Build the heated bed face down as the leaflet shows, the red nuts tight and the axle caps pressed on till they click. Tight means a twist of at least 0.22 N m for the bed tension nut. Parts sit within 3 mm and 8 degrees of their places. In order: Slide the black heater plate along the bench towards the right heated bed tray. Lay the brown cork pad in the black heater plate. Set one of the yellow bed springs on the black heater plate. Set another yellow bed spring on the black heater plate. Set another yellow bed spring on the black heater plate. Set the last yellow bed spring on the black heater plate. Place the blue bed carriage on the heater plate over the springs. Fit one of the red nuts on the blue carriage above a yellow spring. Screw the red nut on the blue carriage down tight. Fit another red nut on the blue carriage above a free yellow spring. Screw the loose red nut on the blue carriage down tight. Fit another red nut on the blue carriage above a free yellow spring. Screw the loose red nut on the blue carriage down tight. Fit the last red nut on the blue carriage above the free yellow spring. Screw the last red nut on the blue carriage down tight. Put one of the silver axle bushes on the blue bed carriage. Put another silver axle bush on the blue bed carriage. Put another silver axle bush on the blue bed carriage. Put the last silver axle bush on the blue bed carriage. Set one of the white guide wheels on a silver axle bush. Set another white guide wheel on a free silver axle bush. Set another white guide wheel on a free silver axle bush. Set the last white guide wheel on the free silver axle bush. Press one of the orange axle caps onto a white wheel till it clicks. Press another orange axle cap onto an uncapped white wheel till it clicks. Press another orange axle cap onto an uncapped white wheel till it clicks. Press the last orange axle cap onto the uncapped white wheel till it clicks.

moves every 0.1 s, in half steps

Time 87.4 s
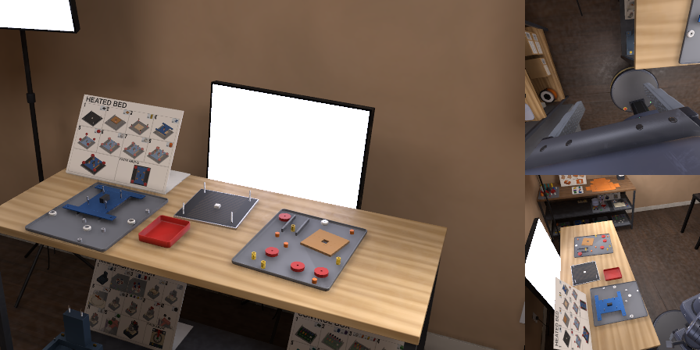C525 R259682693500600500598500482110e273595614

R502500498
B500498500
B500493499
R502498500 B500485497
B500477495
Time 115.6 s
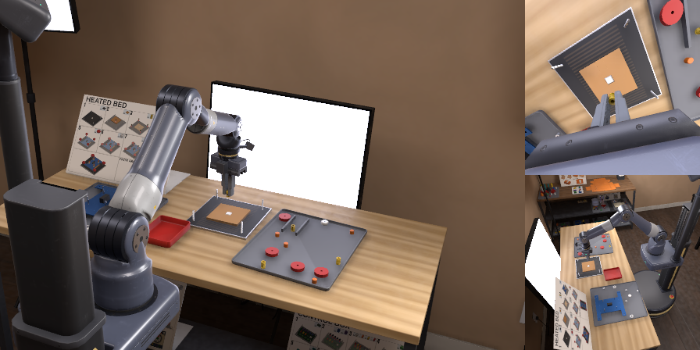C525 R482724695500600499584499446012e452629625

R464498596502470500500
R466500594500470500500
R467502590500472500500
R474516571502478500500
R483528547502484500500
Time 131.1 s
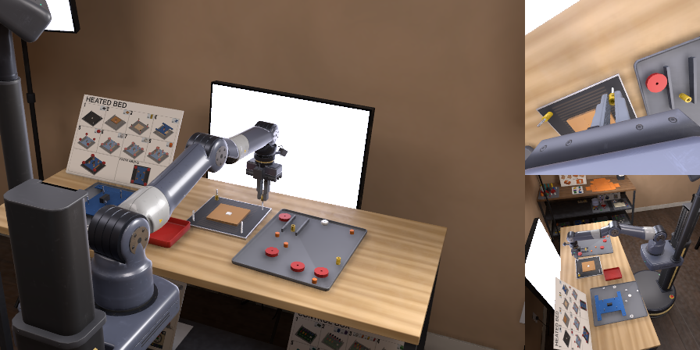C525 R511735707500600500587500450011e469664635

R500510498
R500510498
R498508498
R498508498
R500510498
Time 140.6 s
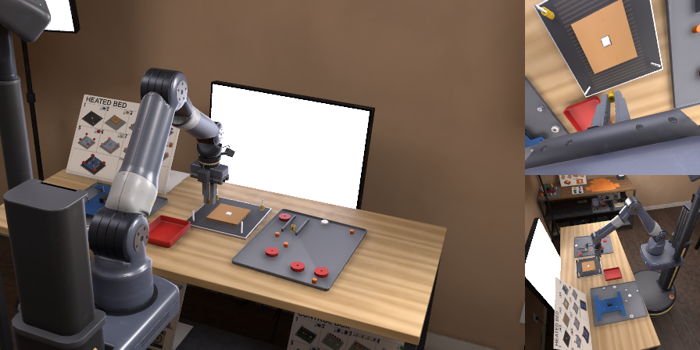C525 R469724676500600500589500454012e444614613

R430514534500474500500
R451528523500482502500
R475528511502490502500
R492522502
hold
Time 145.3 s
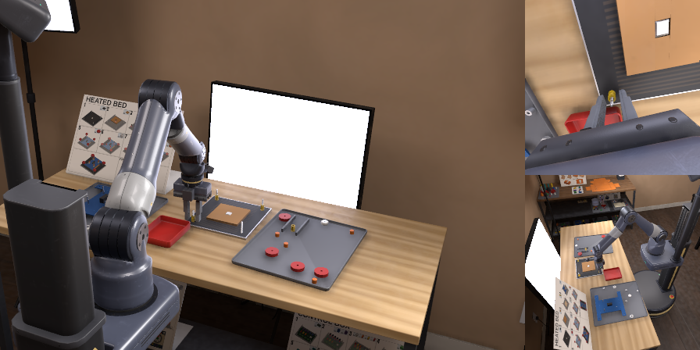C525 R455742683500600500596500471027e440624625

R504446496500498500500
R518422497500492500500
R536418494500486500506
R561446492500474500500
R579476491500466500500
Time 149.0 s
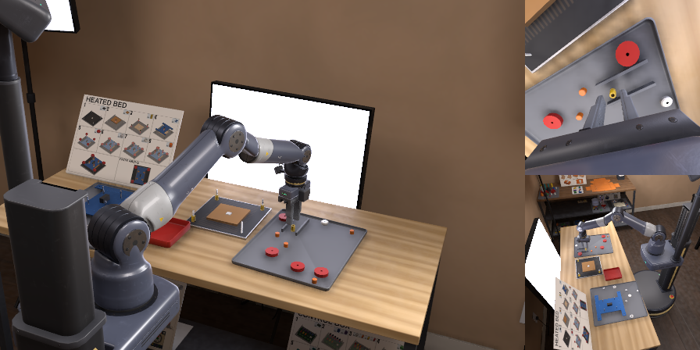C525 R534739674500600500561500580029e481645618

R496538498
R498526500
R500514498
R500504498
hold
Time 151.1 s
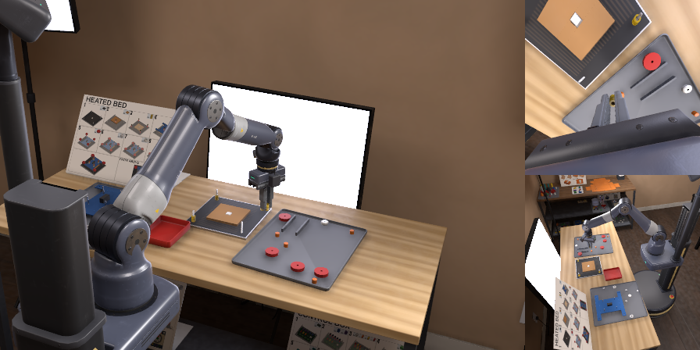C525 R510724671501600500579499561011e467624613

R399500480498532502500
R421514483500524502500
R445528489500516502500
R472530494500508500500
R492522498500504500500
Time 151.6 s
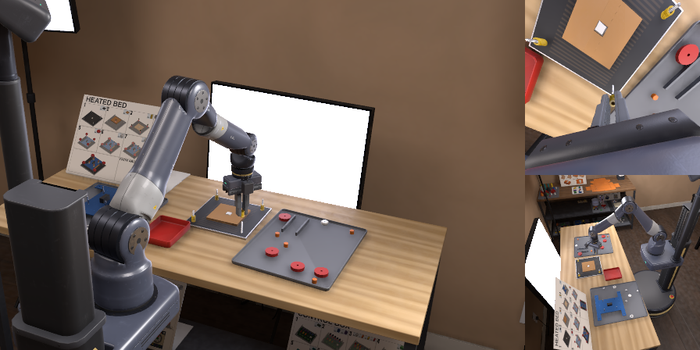C525 R494729668500600500588500547011e458618612

R498512498
hold
hold
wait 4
R500500500
R500506500
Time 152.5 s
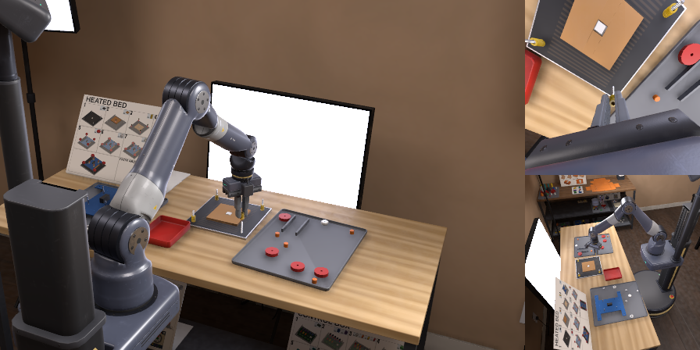C525 R494731668500600500588500547011e459619612

R500510500
R500510498
R500510498
R500510498
R498510498
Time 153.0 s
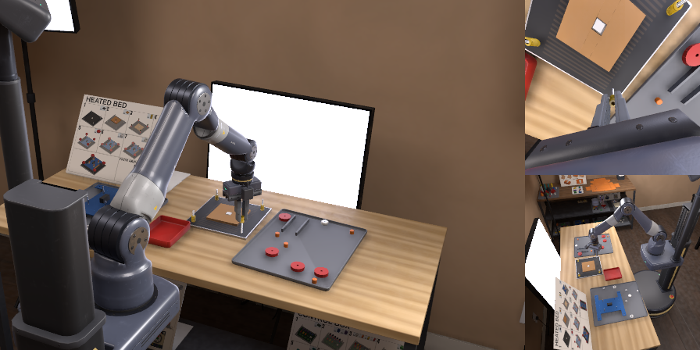C525 R494734668500600500588500547011e459621614

R498510498
R500510498
R500510498
R500508498
R500510498
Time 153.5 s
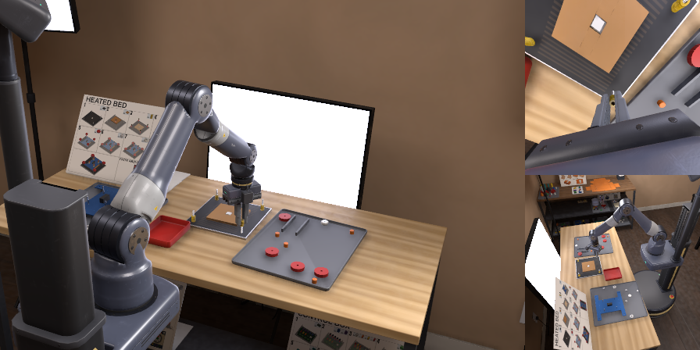C525 R494737668500600500588500547011e460622615

R500510498
R500510498
R498510498
R498510498
R500510498
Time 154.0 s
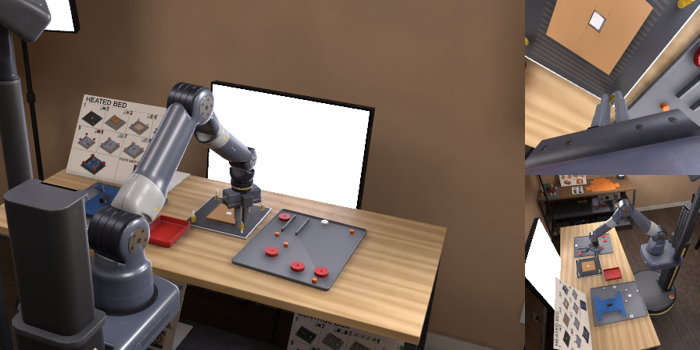C525 R494740668500600500588500547011e461624616

R500510498
R500510498
R500508498
R500508498
hold
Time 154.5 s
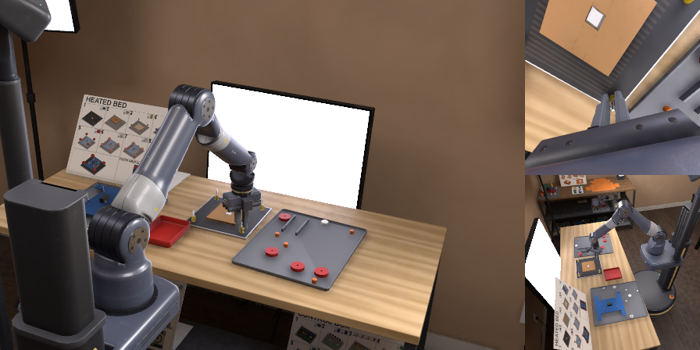C525 R494743668500600500588500547011e461625617

R498502500
hold
R500498498
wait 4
R500498498
hold
hold
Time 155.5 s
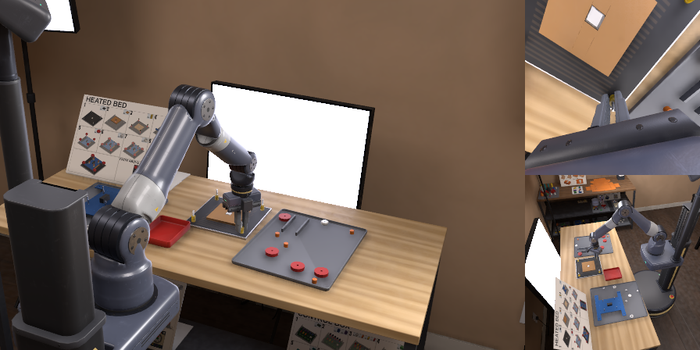C525 R494743668500600500588500547011e461625617

R500498498500500500515
R500498498500500500512
hold
hold
R500488498
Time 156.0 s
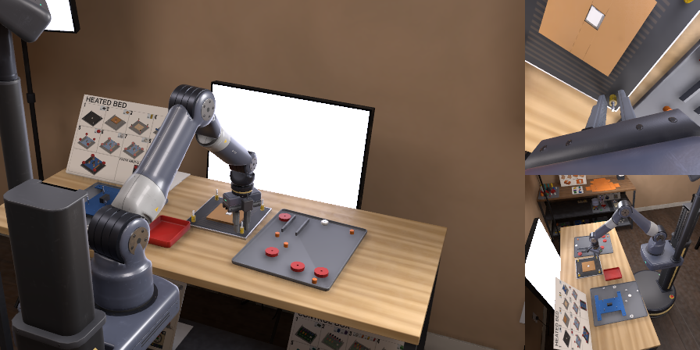C525 R494743668500600500588500547023e462625617

R500468498
R492444502
R482422505502504500500
R457426514500510500511
R429452522500516500500
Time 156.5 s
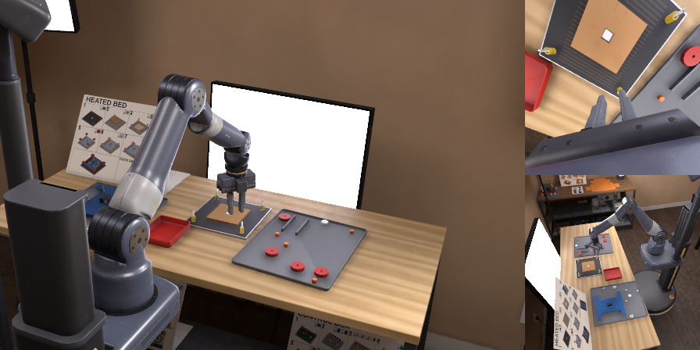C525 R487727671500600500591500542030e456617612

R410478531500520500500
R404490532500522500500
R402496532500522500500
R400498532500522502500
R402500532500522502500
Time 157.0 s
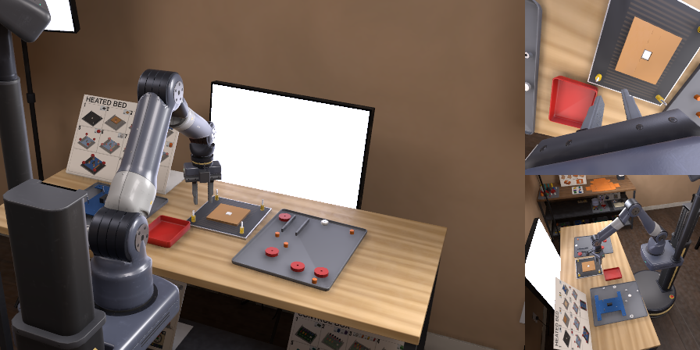C525 R461725680500600500597500522034e442615615

R404500532500522500500
R402498534502522500500
R402498532502522500500
R404500530500520502500
R404500532500520502500
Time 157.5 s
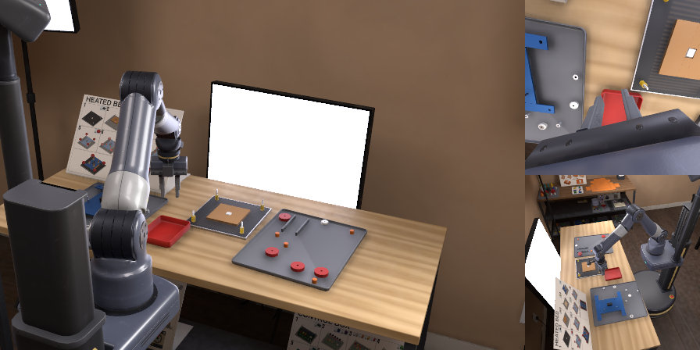C525 R434725690500600500600500502034e430618620

R402498534500522500500
R402498532500522500500
R404498532502522502500
R404500532502522502500
R404498532502522500500
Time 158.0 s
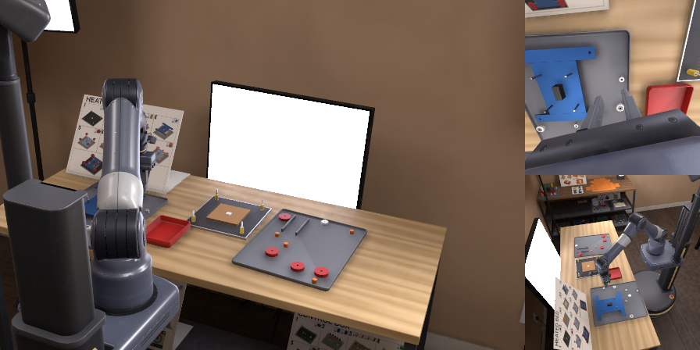C525 R407725700501600500598499481034e417624626

R404498532500522500500
R402498532500522502500
R404500530500522502500
R418506525502518500500
R439520520502514500500
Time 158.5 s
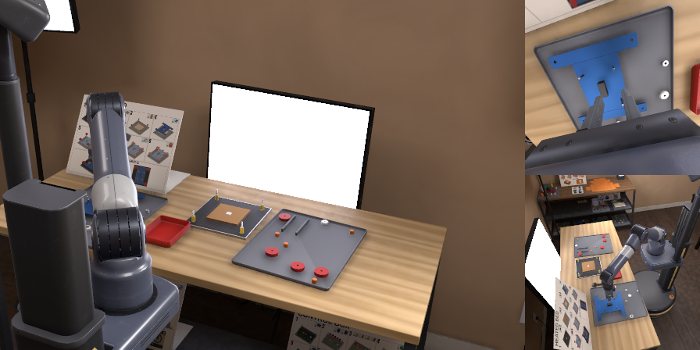C525 R383727709501600500593499462034e404636632

R461528512
R486526503
R498516500
R502504498500502500500
hold
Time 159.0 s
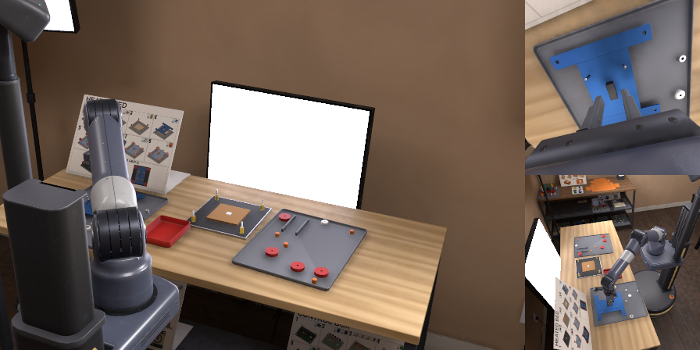C525 R379731710501600500591499460034e401641634

hold
hold
R500498498
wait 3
R500510498
R500524498500500502500
R500534498
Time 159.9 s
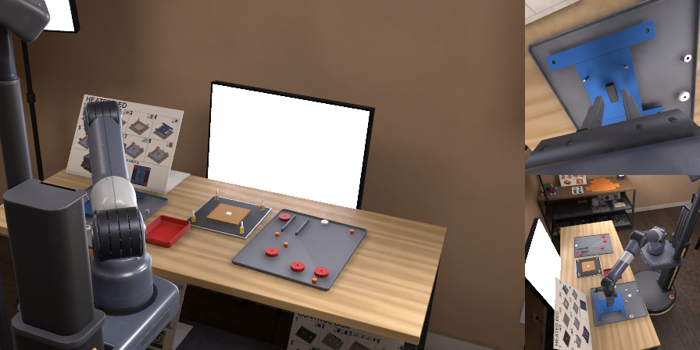C525 R379735710500600500591500460034e401643635

R502532500
R500524498
R500514498
R500506498
hold
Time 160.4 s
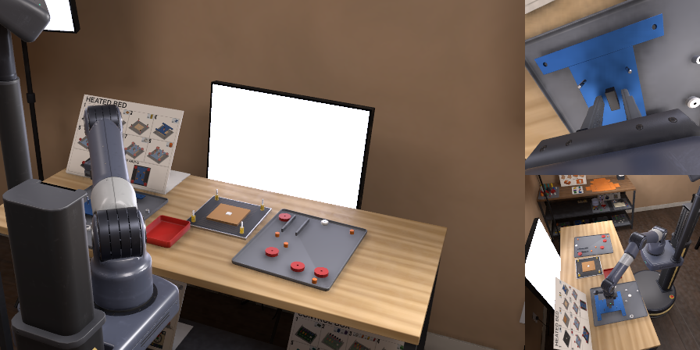C525 R379741710500600500591500460034e400646637

hold
R502498498502500500466
hold
hold
R500498498
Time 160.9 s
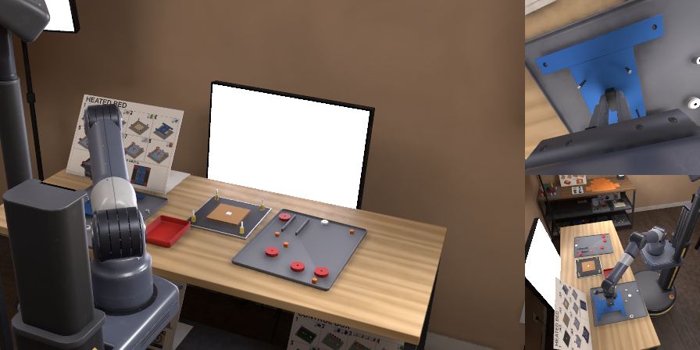C525 R379741710500600500591500460016e400645636

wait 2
R500494498
R500478498
R506454496
R526434494
R553428491
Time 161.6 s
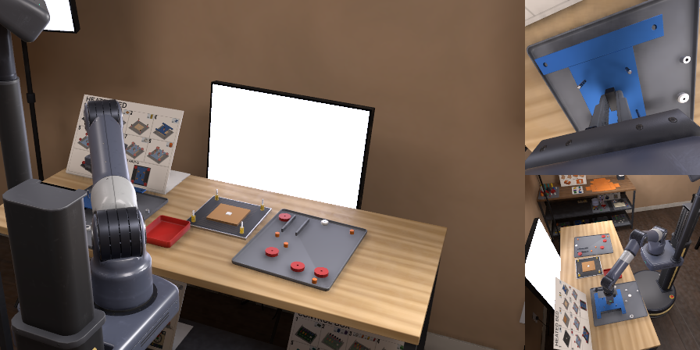C525 R381733710500600501591500460016e402640634

R579450489
R597478486500498500500
R603494484
R603494484
R603496484
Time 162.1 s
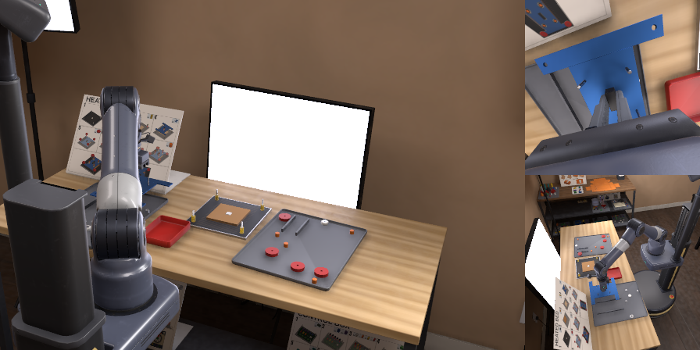C525 R406727706500600501592501461016e415630631

R605496484
R603496484
R603494484
R605496484
R603496484
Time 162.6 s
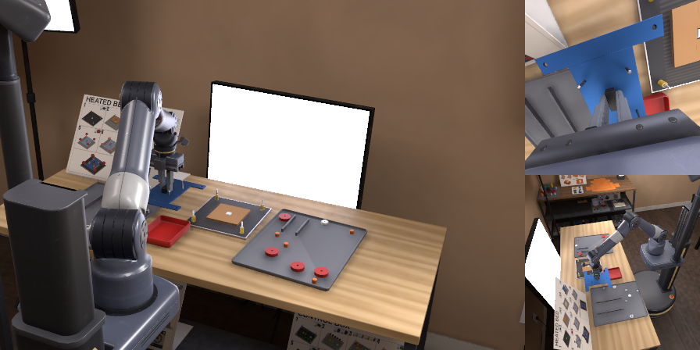C525 R435726702500600501592501461016e429626628

R603496484
R603496484500500500500
R605496484
R605496484
R601498484
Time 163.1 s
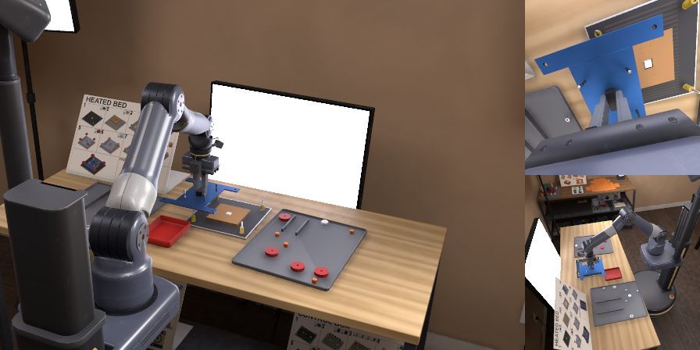C525 R463726698499600500592501461016e443627627

R597498484500498500500
R585500487
R567502490
R537510492
R514514497
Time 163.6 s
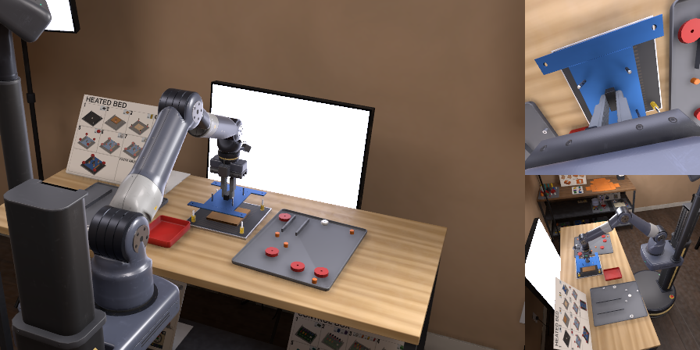C525 R483728695499600500592501462016e453631626

R502508498
hold
hold
hold
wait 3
R500500500
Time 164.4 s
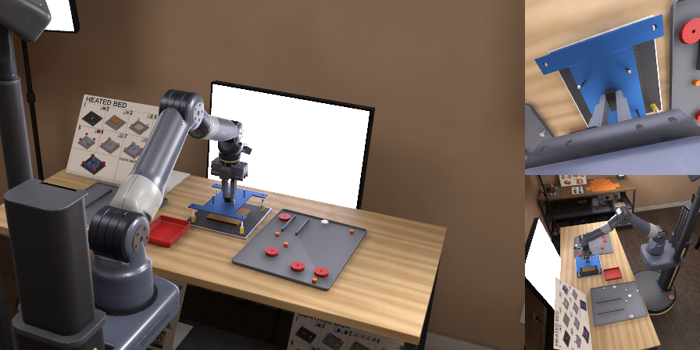C525 R483730695499600500592501462016e454631626

R500504500500500498500
R500508500
R498508498
R500508498500502500500
R500506498
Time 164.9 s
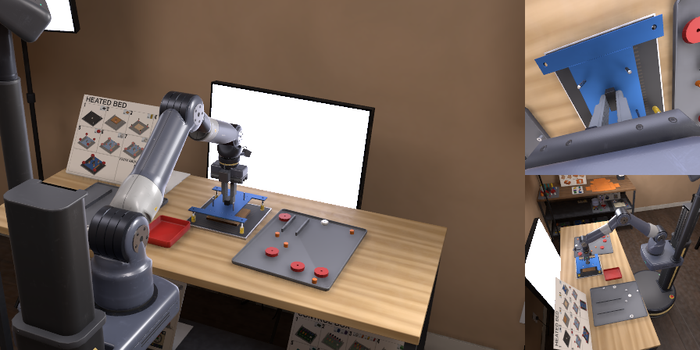C525 R483733696500600500592500461016e454633627

R500508498500500500500
R500508498
R500508498
R500506498
R500508498
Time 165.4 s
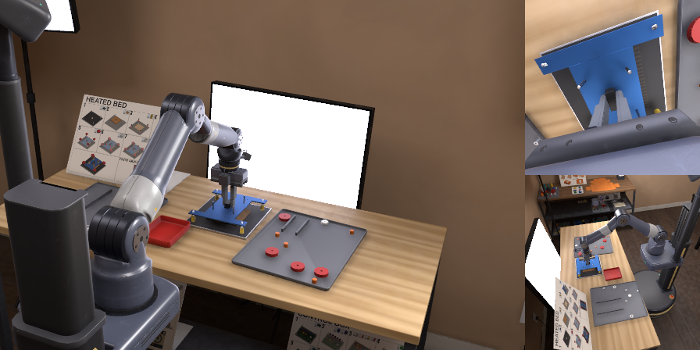C525 R483735696500600500592500461016e454634628

R500508498
R500508498
R500506498
hold
R500498498
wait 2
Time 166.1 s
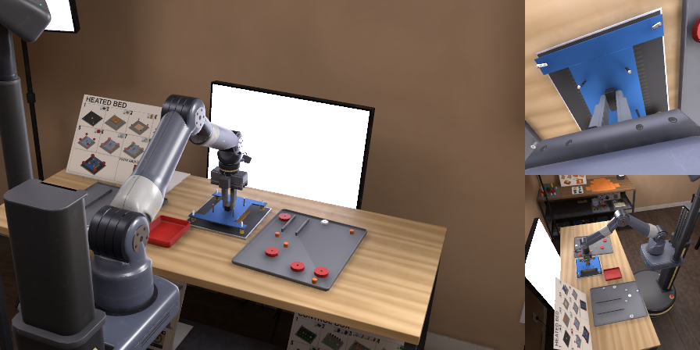C525 R483738696500600500592500461016e454635629

R500500498500500500515
R500500498500500500510
hold
hold
R498494498
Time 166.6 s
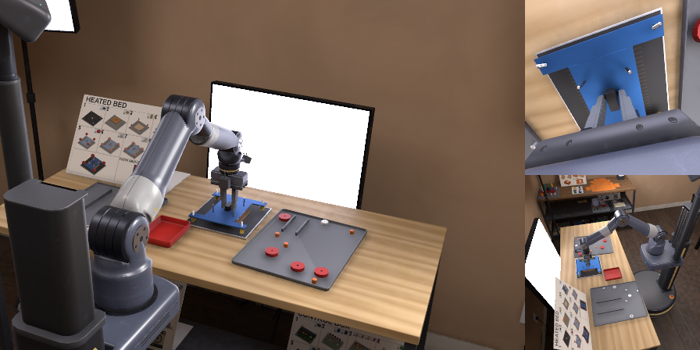C525 R483738696500600500592500461026e454635629

R500476498
R505456490
R518442469500496500500
R533442446500492500531
R546462425500490500500
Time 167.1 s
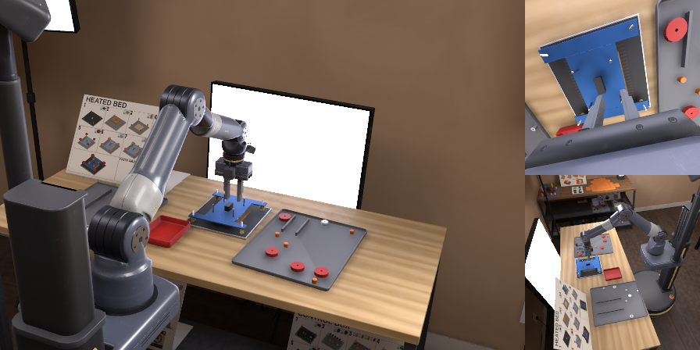C525 R488726687500600501594500465035e455627622

R551488413500490500500
R553498409500490500500
R555498409500488500500
R555498407498488500500
R555498407498488500500
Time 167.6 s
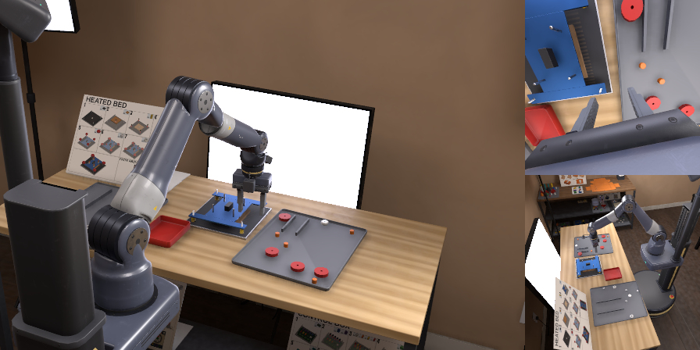C525 R503725663500600500597500475057e461618609

R555498409500488500500
R553500411500490500500
R551508413500490500500
R547520423498490500500
R531538448
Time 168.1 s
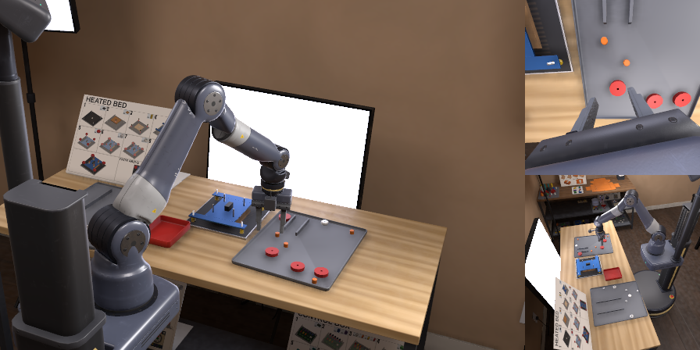C525 R516728641500600500599500484057e468614598

R516550473500496498500
R505542490500498498500
R500526496
hold
hold
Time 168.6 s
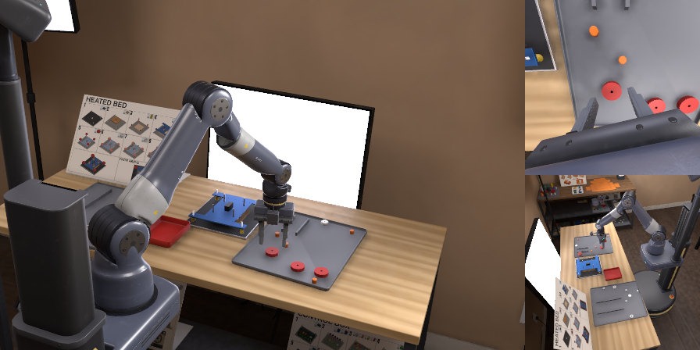C525 R518737638500600500599500485057e472618600

hold
hold
R498500500
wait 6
R498518500
R498536500
R500536498
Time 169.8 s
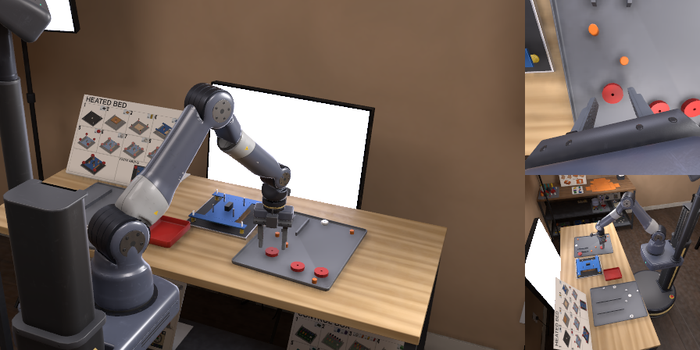C525 R517741639500600500599500485057e474620601

R500524498
R500514498
hold
hold
R498500500500500500460
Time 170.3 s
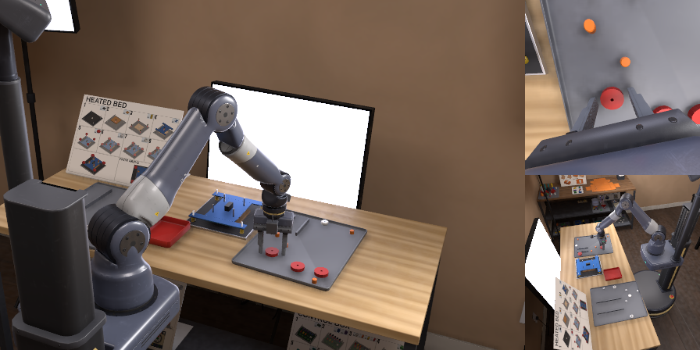C525 R517744639500600500599500485057e475622602

R498500500500500500460
R500498498500500500460
R500498498500500500460
R500498500500500500460
hold
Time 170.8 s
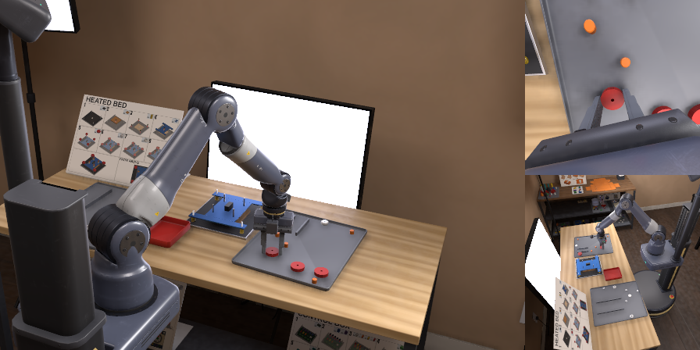C525 R518744639500600500599500485039e475622602

R498496498
R498478498
R498456500
R496428506500498500500
R491412516500494500500
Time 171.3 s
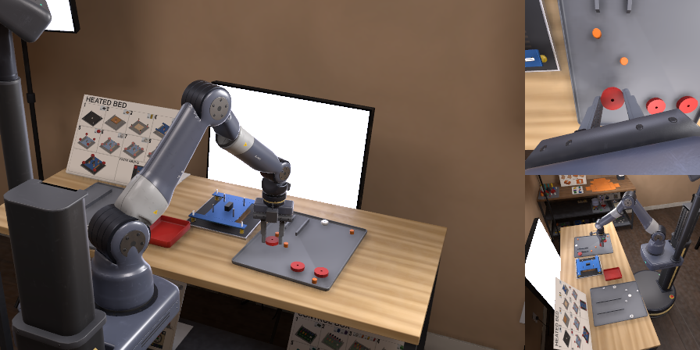C525 R517733640500600500599500486039e472617600

R476426541500484500500
R460452568500472502500
R453480583500468502500
R451494589500466500500
R451500589502464500500
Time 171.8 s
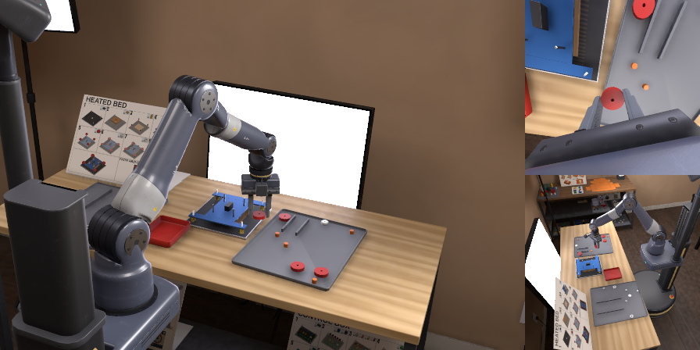C525 R506724660500600499599500514039e464616605

R449498589502464500500
R451498589502466500500
R449500591500466500500
R451500587500466500500
R449498589502464500500
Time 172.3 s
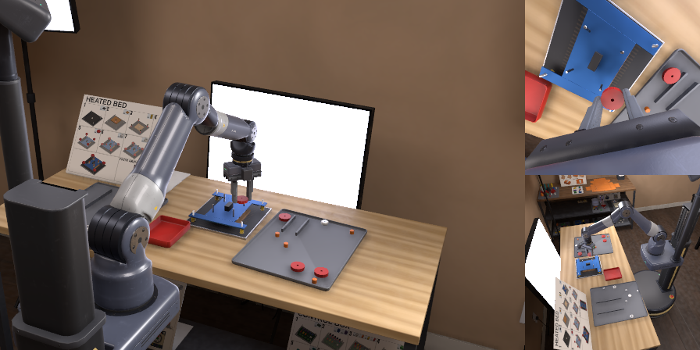C525 R492724685500600499589500545039e458624619

R451498587502466500500
R451498587502466500500
R451500589502464500500
R451500589500464500500
R451498589500466500500
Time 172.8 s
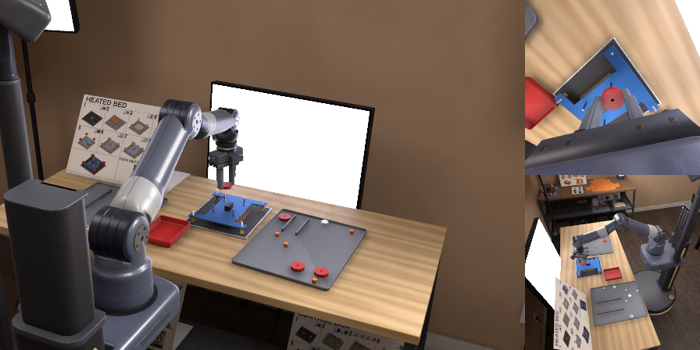C525 R480724708500600499571500570039e452640633

R455502582502468500500
R464514564502474500500
R475528545502482500500
R487528523
R496522506
